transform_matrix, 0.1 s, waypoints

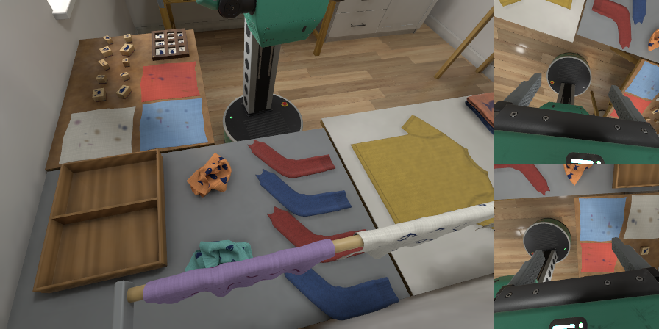R 419 -446 472, 0 0 -100, 0 -100 0, 110. L 497 -4 527, 0 0 -100, 0 -100 0, 110. Base. Camera 1022 -528 719, -49 20 -85, 34 94 3
right matrix: 1.000 0.000 0.001 0.419 0.000 -1.000 -0.001 -0.446 0.001 0.001 -1.000 0.472; gripper: 0.110
left matrix: 1.000 0.001 0.003 0.497 0.001 -1.000 -0.001 -0.004 0.003 0.001 -1.000 0.527; gripper: 0.110
base: 0.000 0.000 0.000

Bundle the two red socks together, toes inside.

right matrix: 1.000 0.000 -0.001 0.421 0.000 -1.000 0.001 -0.447 -0.001 -0.001 -1.000 0.470
left matrix: 1.000 0.001 0.000 0.500 0.001 -1.000 0.000 -0.005 0.000 0.000 -1.000 0.525
base: 0.011 -0.007 -0.004
